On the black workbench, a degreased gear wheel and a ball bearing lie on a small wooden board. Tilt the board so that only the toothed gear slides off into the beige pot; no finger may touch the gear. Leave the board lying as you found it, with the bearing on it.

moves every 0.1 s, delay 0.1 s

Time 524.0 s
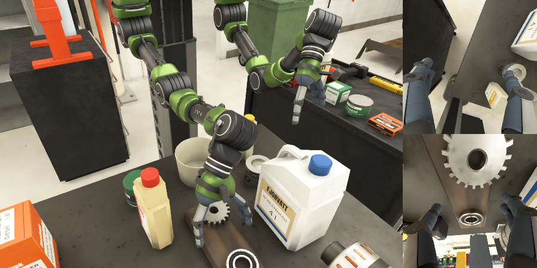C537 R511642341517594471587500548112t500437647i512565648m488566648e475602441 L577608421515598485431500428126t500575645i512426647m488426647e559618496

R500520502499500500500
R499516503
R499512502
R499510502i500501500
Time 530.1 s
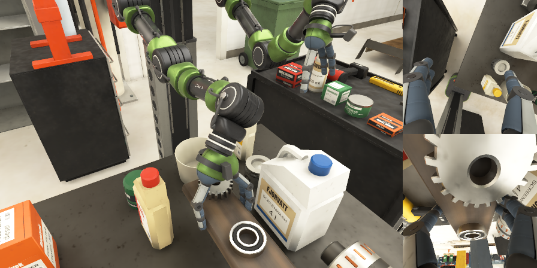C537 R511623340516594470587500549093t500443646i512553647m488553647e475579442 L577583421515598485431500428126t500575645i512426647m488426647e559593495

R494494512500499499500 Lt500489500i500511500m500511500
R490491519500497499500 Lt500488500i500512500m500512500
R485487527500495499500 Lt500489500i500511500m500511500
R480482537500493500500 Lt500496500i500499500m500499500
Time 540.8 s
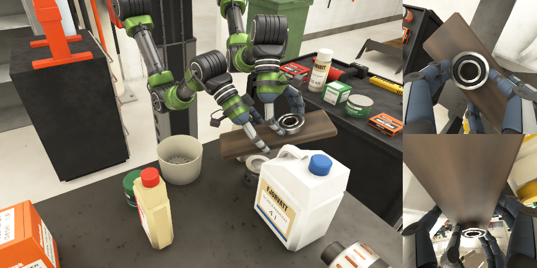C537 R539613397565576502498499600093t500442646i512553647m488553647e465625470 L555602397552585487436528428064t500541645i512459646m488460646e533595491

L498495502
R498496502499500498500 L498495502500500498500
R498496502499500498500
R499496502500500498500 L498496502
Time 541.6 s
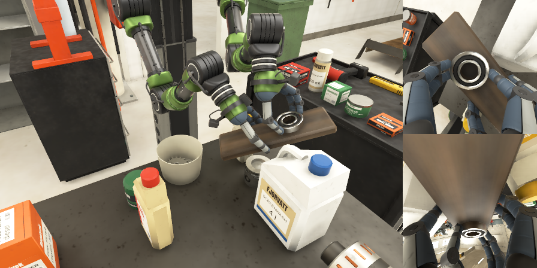C537 R538612396567574503498499600093t500442646i512553647m488553647e464625470 L554600397553583487437529428064t500541645i512459646m488460646e532595490

R495497503499500500500 L496497504499501500500
R490496504498501501500 L491497504498501501500
R479497506498502502500 L482499505499502504500
R469498507499502504500 L472501505499502506500
R456499508500502505500 L460505506500502508500
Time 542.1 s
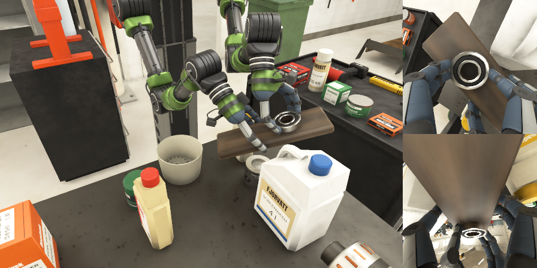C537 R534612397566575501499500600093t500442646i512553647m488553647e462627471 L551600397551585485435527429064t500541645i512459646m488460646e530596491

R446500508500502507500 L451507506500503510500
R439502508500503507500 L445510506501503511500
R436504509500503508500 L442511507501503512500
R436505509500503508500 L441513507501503512500
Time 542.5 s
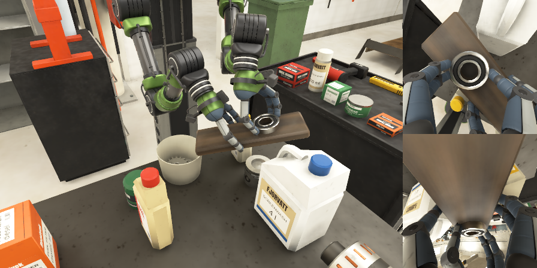C537 R517613399560580499502500600093t500442646i512553646m488552647e455630472 L535604398541590484431520431064t500541645i512459646m488460646e525598492

R436505510500503508500 L440514507501503512500
R436506510500503508500 L440514507501504511500
R436506510501502509500 L440515507501504511500
R437508509501502509500 L440516507501503510500
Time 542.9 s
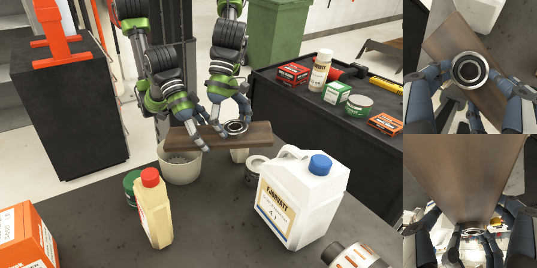C537 R495616401552585497506500600093t500442646i512553646m488552647e447634475 L514609399529594484426511434064t500541645i512459646m488460646e518600494

R440508509501502508500 L443516507501503509500
R448509508500502506500 L449516506501503507500
R457509507500502505500 L458515506500502506500
R468510506 L468514505500502504500
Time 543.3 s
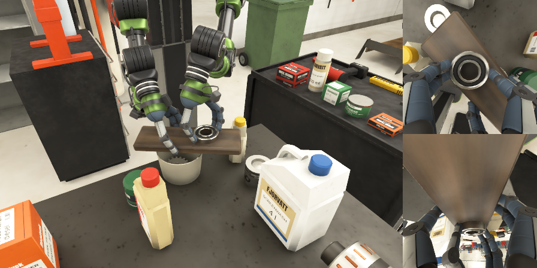C537 R476620403544590496508500600093t500442646i512553646m488552647e440636477 L496614401519597484423504436064t500541645i512459646m488460646e512602496

R477510505500501503500 L477513504500501503500
R486509503 L486511503
R492508503 L492510502
R496504502 L497506502
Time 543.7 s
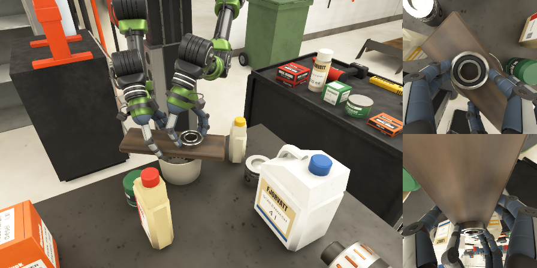C537 R468624403541591496510500600093t500442646i512553646m488552647e438638480 L488619401515597484422502437064t500541645i512459646m488460646e510603497

hold
hold
hold
R500497502
hold
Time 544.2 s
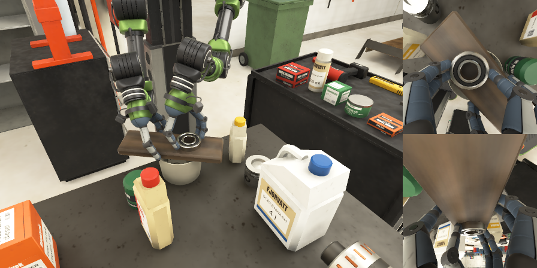C537 R467626404541591496510500600093t500442646i512553646m488552647e437638481 L488620401515598484422502437064t500541645i512459646m488460646e510604497

L501499502
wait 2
R501500502t500518501i500488500m500481500 L501499502t500492499i500507500m500506500
R501499502t500501500i500500501m500500501 Lt500501500i500501500m500501500
Rt500499500i500501500m500501500 Lt500502500i500499500m500499500
R500497502t500497500i500502500m500502500 Lt500502500i500497500m500497500
Rt500497501i500503500m500503500 Lt500503500i500496500m500496500
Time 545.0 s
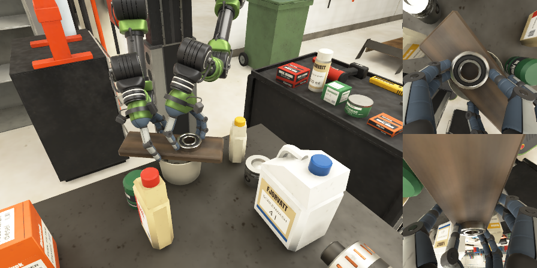C537 R468626404541591496510500600098t500440646i512555647m488555647e437638481 L488621401515598484422502437068t500543645i512458647m488459646e510604497

Rt500494500i500509500m500508500 Lt500507500i500492500m500492500
Ri500508500 L501494501t500509500i500492500m500491500
Rt500499500 L502488501
Rt500501500 L504476503499502500500
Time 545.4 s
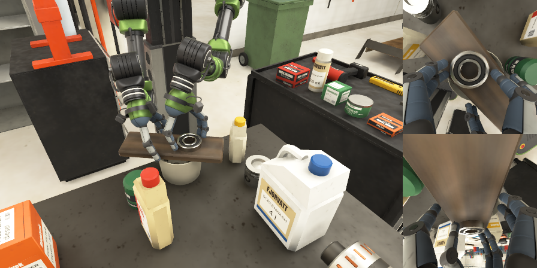C537 R467625404541591496510500600111t500434646i512563647m488562647e437638481 L488620401515597484422502437083t500551645i512450647m488450646e510603497

L508465506498504501500
R503499501t500500499 L516455512496508501500i500499500
R507500501500500499500 L525449517494512501500
R513501499501500497500 L534449524492515501500
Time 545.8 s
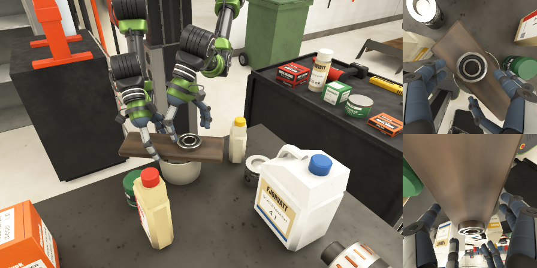C537 R468626403541591496510500600110t500436646i512563647m488563647e437638481 L491609403514597480419500442087t500553645i512449647m488448646e512602495

R518502498502501495500 L541452528491516501500
R521503497503501494500 L545457532490517500500
R521504497503501494500 L548463535490517500500
R517504497 L551472538489518499500
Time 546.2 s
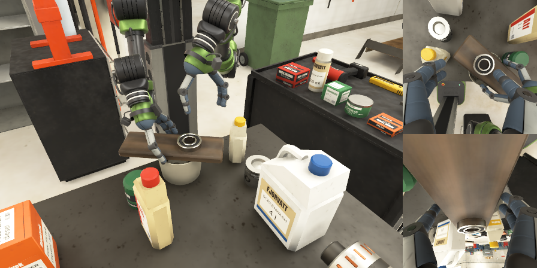C537 R474627402546589498510497599111t500435645i512564647m488563647e439638481 L503593411508594468410493458087t500553645i512448647m488448646e522605496

R513503499501500497500t500505500i500496500m500497499 L551479539489518498500
R508501500t500506500i500498500 L548490539488519498500
Rt500506500i500497501m500496499 L543501536487518498500
R502501500500501500500t500506500m500495500 L535521526490517498500
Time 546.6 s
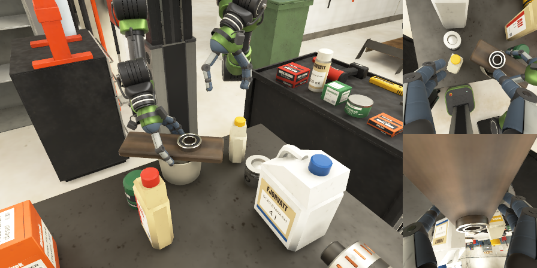C537 R477627402549587500510495599106t500439645i512566646m488560646e439638480 L519587423502589454403491478087t500553645i512448647m488448646e534612501

Rt500506500m500494500 L527539515494516497500
Rt500506500m500494500 L517553502499514497500
Rt500508501i500492502m500494501 L509561492504511496500
Rt500522500i500480503m500484501 L503564488507508495500
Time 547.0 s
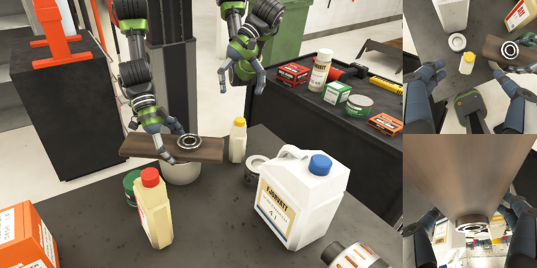C537 R478627402549587500511495599102t500443645i512567646m488557646e440638480 L527599427496586448400493496087t500553645i512448647m488448646e538621510

Rt500535498i500469503m500473500 L500564487508506495500
Rt500538496i500467502m500469499 L498559490508505495500
Rt500538495i500473500m500463498 L498551494506504496500
Ri500474500 L498539497504503497500
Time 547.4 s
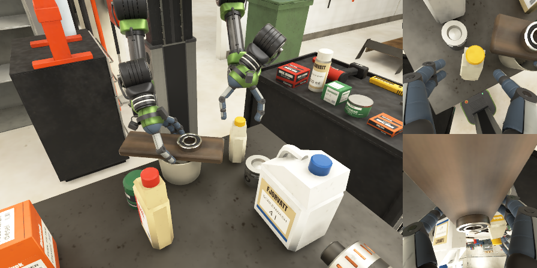C537 R478627401549587499511495599094t500447645i512557647m488558646e440638480 L527620423497590457400498503087t500553645i512448647m488448646e537624513

L499526500
L500514501501501499500
hold
hold
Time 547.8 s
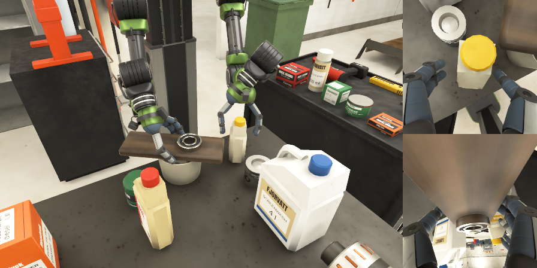C537 R478627401549587499511495599094t500447645i512557647m488557646e440638480 L527629422498591459400500505087t500553645i512448647m488448646e536626515

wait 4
L500499501
hold
L499499501
hold
L500499501
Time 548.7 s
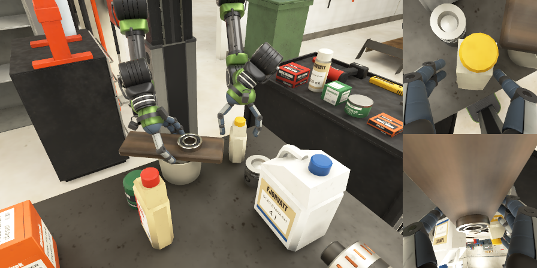C537 R478627401549587499511495599094t500447645i512557647m488557646e440638480 L527629422498591459400500505087t500553645i512448647m488448646e536626515

hold
hold
Lt500494500i500505500m500506500
hold
Lt500494500i500505500
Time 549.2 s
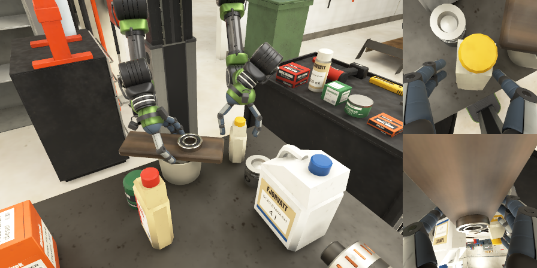C537 R478627401549587499511495599094t500447645i512557647m488557646e440638480 L527629422498591459400500505080t500549645i512452647m488452646e536626515

Lt500494500i500505500m500505500
Lt500495500i500505500m500505500
Lt500495500i500505500m500505500
Lt500495500i500505500m500505500
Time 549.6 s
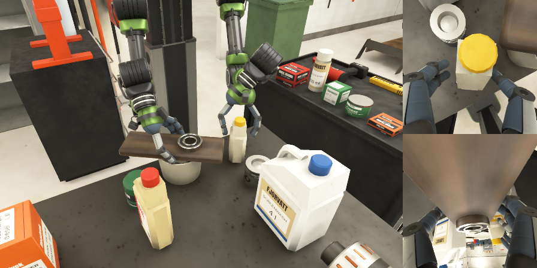C537 R478627401549587499511495599094t500447645i512557647m488557646e440638480 L527629422498591459400500505069t500543645i512457647m488457646e536626515

Lt500495500i500505500m500505500
Lt500495500i500505500m500505500
Lt500495500i500505500m500505500
Lt500495500i500505500m500505500
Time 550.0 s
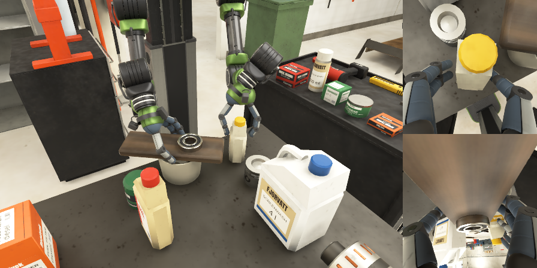C537 R478627401549587499511495599094t500447645i512557647m488557646e440638480 L527629422498591459400500505057t500537645i512462647m488463646e536626515

Lt500495500i500505500m500505500
Lt500500501i500505500m500505500
Lt500501500i500505500m500505500
Li500505500m500505500
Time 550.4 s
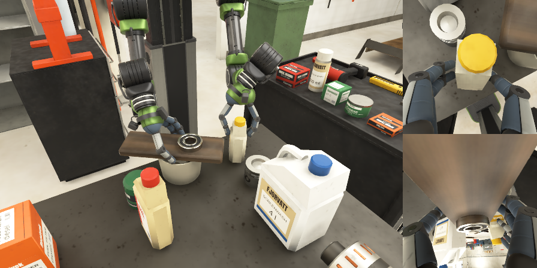C537 R478627401549587499511495599094t500447645i512557647m488557646e440638480 L527629422498591459400500505050t500536646i512469647m488469646e536626515

Li500505500m500505500
Li500505500m500505500
Lt500499500i500501500m500501500
Lt500494499i500503499m500502499
Lt500490498i500506498m500505498
Lt500488498i500508498m500508498
hold
Lt500489498i500508498m500509498
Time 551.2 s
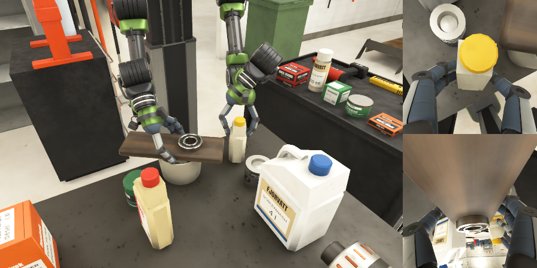C537 R478627401549587499511495599094t500447645i512557647m488557646e440638480 L527629422498591460400500506045t500534645i512472646m488472646e536626515

hold
L501499502500499500500
L501499502500498500500
L501499502500496500500
L502499502500493500500
L503498503500490500500
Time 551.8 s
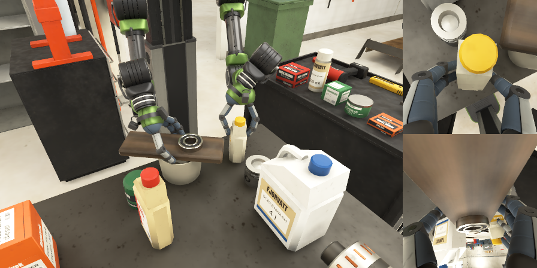C537 R478627401549587499511495599094t500447645i512557647m488557646e440638480 L527629422500591460400500502045t500534645i512472646m488472646e535626516

L503498503500487500500
L504498504500484500500
L504498504500483500500
L504498504499483500500
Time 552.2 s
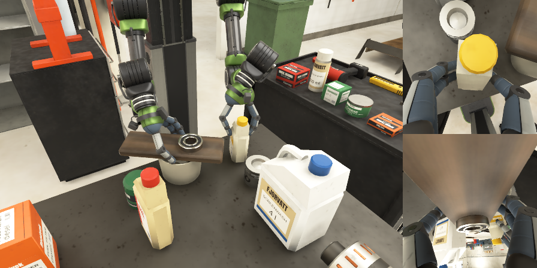C537 R478627401549587499511495599094t500447645i512557647m488557646e440638480 L528629423506592460401501485045t500534645i512472646m488472646e534628517

L504498504499483500500
L504498504499483500500
L504499504500483500500
L503499504500484500500
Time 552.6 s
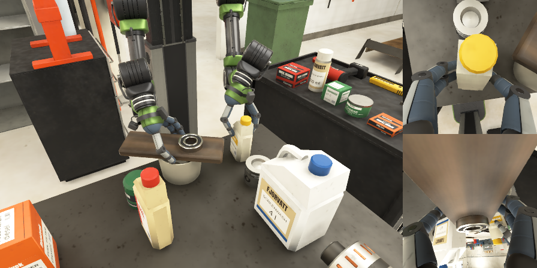C537 R478627401549587499511495599094t500447645i512557647m488557646e440638480 L530629423514591462406500467045t500534645i512472646m488472646e532630520

L503499504500486500500
L503499503500489500500
L502499503500492500500
L501499502500495500500t500495499i500504499m500504499
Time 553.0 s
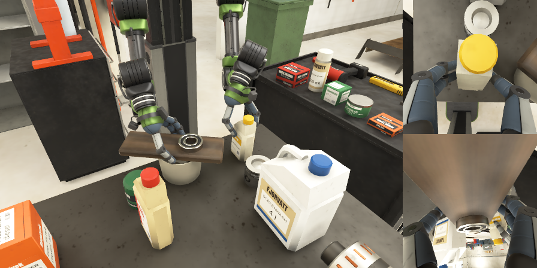C537 R478627401549587499511495599094t500447645i512557647m488557646e440638480 L531629424519592465411500454045t500534645i512472646m488472646e531630521

L501499502t500499500i500500501m500500501
Lt500501500i500498500m500498500
Lt500503500i500497500m500497500
Lt500503500i500496500m500496500
Rt500538495i500476500 Lt500508500i500490500m500490500
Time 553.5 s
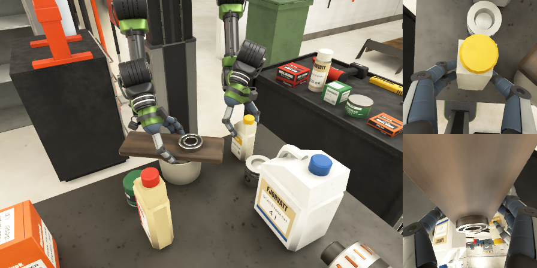C537 R478627401549587499511495599094t500447645i512557647m488557646e440638480 L531629424520592465412501452050t500537645i512470647m488470646e531630521

Lt500512500i500486500m500486500
Lt500508500
Lt500503500
hold
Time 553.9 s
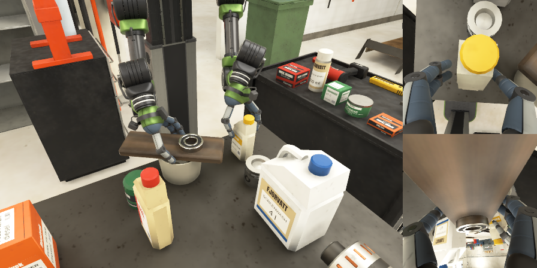C537 R478627401549587499511495599094t500447645i512557647m488557646e440638480 L531629424520592465412501452073t500547645i512457647m488457646e531630521

hold
hold
R500497502500500500500 L500494502
R500493501 L500486503
R501485499500502498500 L500472504
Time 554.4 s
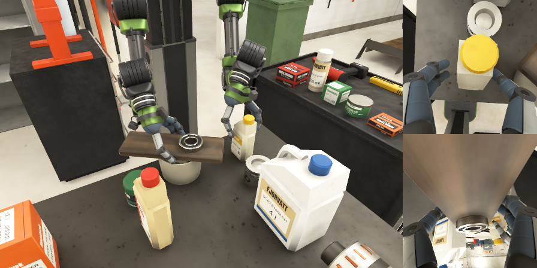C537 R478627401549587499511495599094t500447645i512557647m488557646e440638480 L531628424520592465412501452074t500546645i512456647m488455646e531630520

R502478495499505496500 L500459505
R504473490499509496500 L503445505500499500500
R506474484499513497500 L508436505499498500500
R509474476499517498500 L520434502498493501500
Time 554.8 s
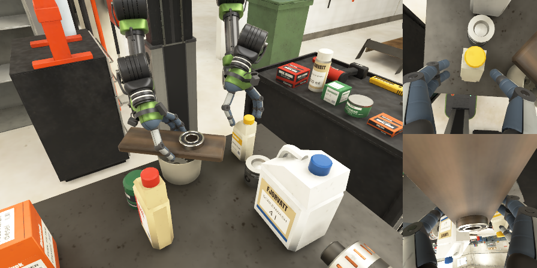C537 R479621398552586495519495598093t500447645i512557647m488557646e441635476 L531612425520591465413500451074t500546645i512456647m488455646e532624512

R513477470499520499500 L533439498498488502500
R518480465499523500500 L547449494497484502500
R523485461499524500500 L557460492497482502500
R528489457499524500500 L564472491497483502500
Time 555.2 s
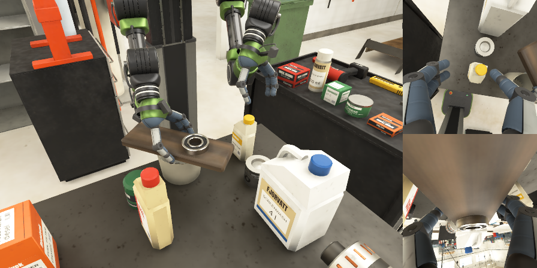C537 R484615386549585482542495591093t500447645i512557647m488557646e447630469 L544595423523591466421497439074t500546645i512456647m488455646e538614504

R532493453499523500500 L568481492497486502500
R534497450499522500500 L565489493498491501500
R535501448499521500500 L558494494498494500500
R534506447499519500500 L544497496
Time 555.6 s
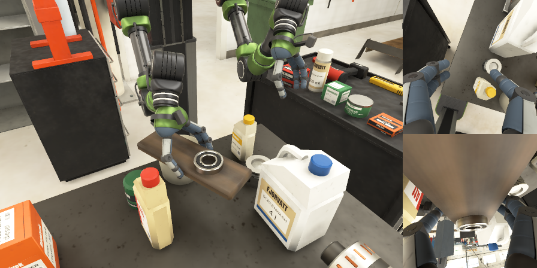C537 R495615369543585471564494577093t500447645i512557647m488557646e456621461 L566590420526591467430494429074t500546645i512456647m488455646e549609502

R532511447499518500500 L530498498
R530518449499517500500 L516499500
R527524451499516500500
R524529455499515500500 L502499502
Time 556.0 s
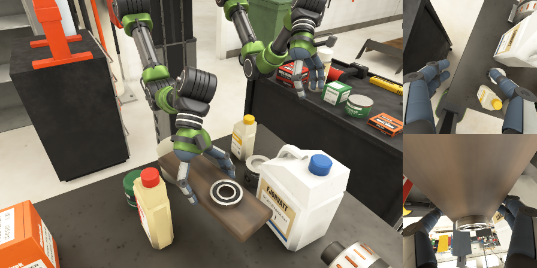C537 R506621351536586463577495563093t500447645i512557647m488557646e464610454 L573590419527590467431494428074t500546645i512456647m488455646e553607502

R520532459499513500500
R515530467499511500500
R512525474499509499500
R508518483499507499500
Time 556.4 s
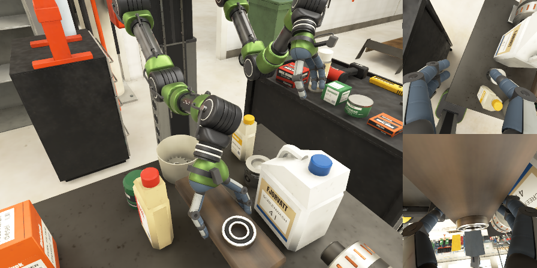C537 R512632338530586458585495552093t500447645i512557647m488557646e470597447 L574590419527590467431494428074t500546645i512456647m488455646e553607502

R504511490
R501504496499503500500
hold
hold
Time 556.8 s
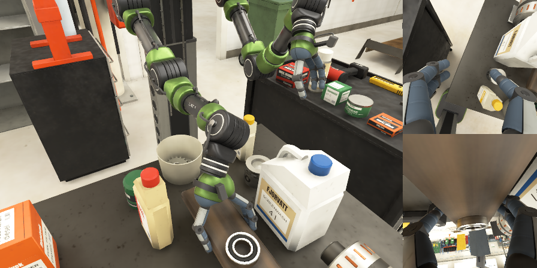C537 R513636335529585457587495548093t500447645i512557647m488557646e471590445 L574590419527590467431494428074t500546645i512456647m488455646e553607502

hold
hold
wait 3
R499495504
L499498503
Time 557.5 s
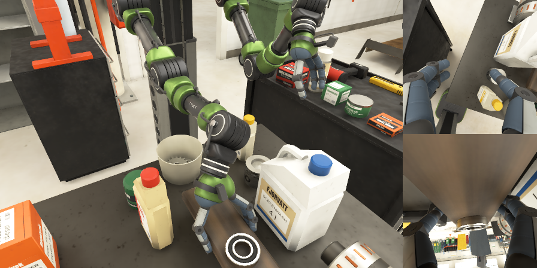C537 R513636335529585457588495548093t500447645i512557647m488557646e471590445 L574590419527590467431494428074t500546645i512456647m488455646e553607502

hold
hold
hold
R499497503 L500500502
R499501503e500503499 L500504502e502505499
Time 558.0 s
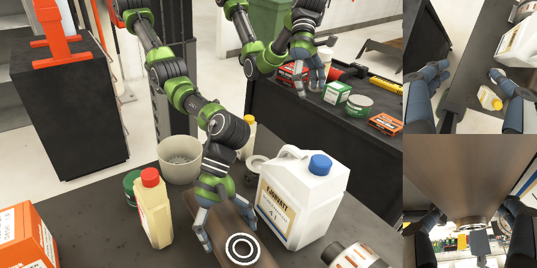C537 R513636335529585457588495548093t500447645i512557647m488557646e471590445 L573590419527590467431494428074t500546645i512456647m488455646e553607502

R499509503e500511499 L500512502e502513499
R499519503e500520499 L500522502e501522499
R499526503e500524499 L500528502e501527500
R499529503e500525499 L500532502e501530501
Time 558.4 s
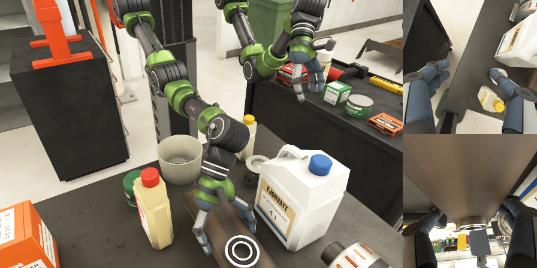C537 R513641335529585457588495548093t500447645i512557647m488557646e471597445 L573595419527590467431494428074t500546645i512456647m488455646e553614502

R499527503e500525499 L500530502e501529501
R499521503e501524498 L500524503e502525499
R499511503 L500514503
hold
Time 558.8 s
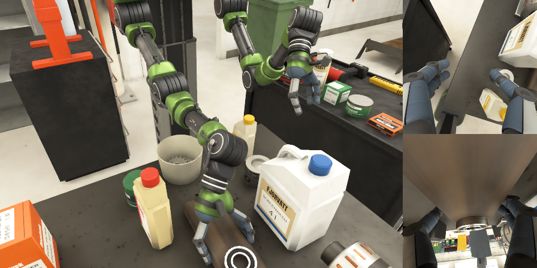C537 R513650335529585457588495548094t500447645i512557647m488557646e471606445 L573604419527590467431494428074t500546645i512456647m488455646e553623502

R499501503499500500500
L500501501
hold
hold
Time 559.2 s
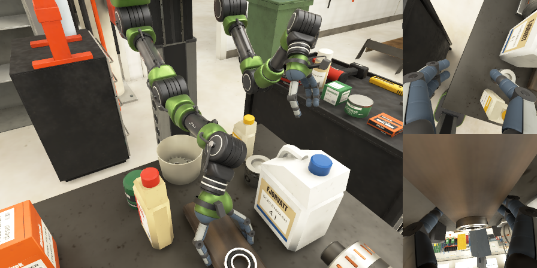C537 R513650335529585456587494548094t500447645i512557647m488557646e471606445 L574605419527590466431494428074t500546645i512456647m488455646e553623502

hold
R499502503t500524499i500486501m500477501
R500501503t500504500i500498500m500496500
Rt500499500i500501500m500501500
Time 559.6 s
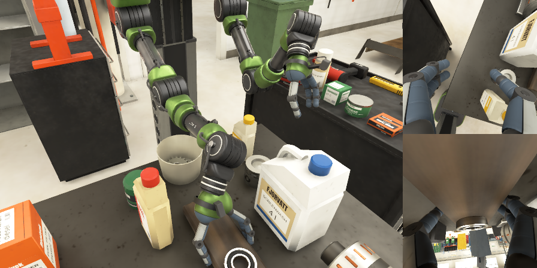C537 R513650335529585456587495548095t500446645i512558647m488558646e471606445 L574605419527590466431494428074t500546645i512456647m488455646e553623502

Rt500497500i500502500m500502500
Rt500497500i500503500m500503500
Rt500492500i500506500m500505500
R499501502t500488500i500510500m500506500
Rt500488500i500510500m500502500
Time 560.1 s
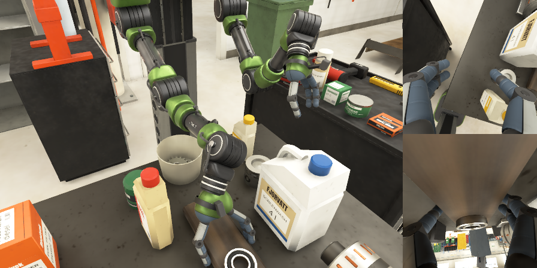C537 R513650335529585456587495548106t500440645i512563647m488563646e471607445 L574605419527590467431494428074t500546645i512456647m488455646e553623502

R497500505t500492500i500503500
R494500510501500500500i500496500
R490499519i500494500
R485499528501500501500t500503502i500498501m500498501
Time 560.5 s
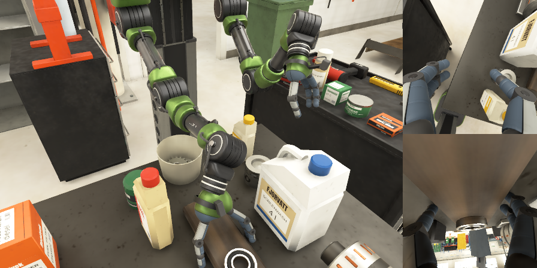C537 R512650336529585456587495548119t500430645i512568647m488564646e470611447 L574605419527590467431494428074t500546645i512456647m488455646e553623502

R481499537501500502500t500515503i500493502m500490502
R479500543501500503500t500524504i500486504m500484503
R479501543501499503500t500527502i500482503m500481502
R479503540t500515501i500488502m500485501
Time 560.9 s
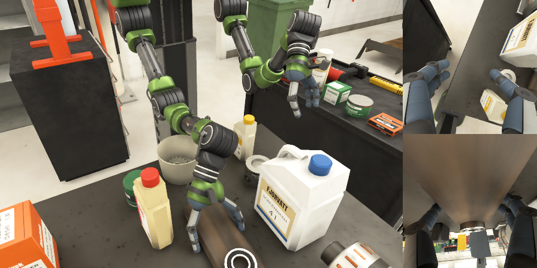C537 R507650347527586456588496548098t500445648i512561649m488558648e466626455 L574605419527590467431494428074t500546645i512456647m488455646e553623502

R483505532t500507500i500495500m500489500
R488506523501500502500t500504500i500497500
R493505514t500516500i500488501m500480500
R496505508t500530498i500477502m500471500
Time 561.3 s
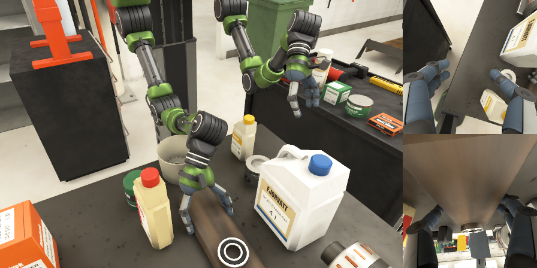C537 R502650356527586457588496548097t500445648i512559648m488557647e464633460 L574605419527590466431494428074t500546645i512456647m488455646e553623502

Rt500531497i500477501m500471499
Rt500532496i500475500m500467498
hold
Rm500466498
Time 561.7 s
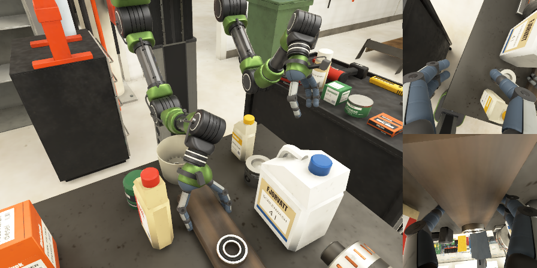C537 R501650357527586458588496548094t500447647i512558648m488558647e463633461 L574605419527590466431494428074t500546645i512456647m488455646e553623502

hold
hold
R500504499
R501504497
